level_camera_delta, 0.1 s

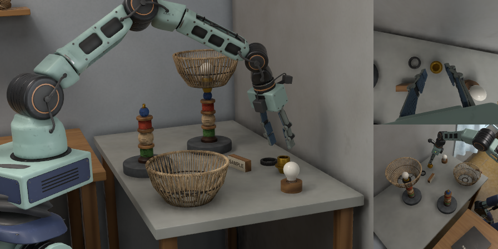R 259 502 1799, 27 93 25, 70 -1 -71, 57. Base. Camera 1350, -1 24 97, 100 4 0

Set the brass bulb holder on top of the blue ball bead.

R502508503 B500500500
